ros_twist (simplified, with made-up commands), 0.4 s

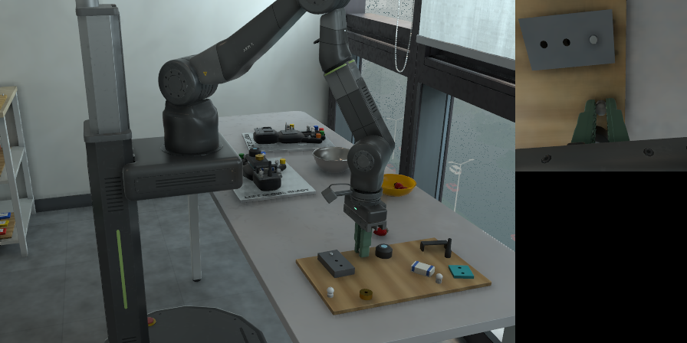R 371 -408 27, 0 0 -100, -4 100 0, 12. Base. Camera -165 -1411 637, 26 90 -35, 96 -28 0

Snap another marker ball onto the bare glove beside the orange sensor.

twist: {linear: {x: 0.011, y: 0.028, z: 0.080}, angular: {x: 0.00, y: 0.00, z: 0.00}}
gripper: {position: 0.000}
cmd_vel: {linear: {x: 0.000, y: 0.000}, angular: {z: 0.000}}
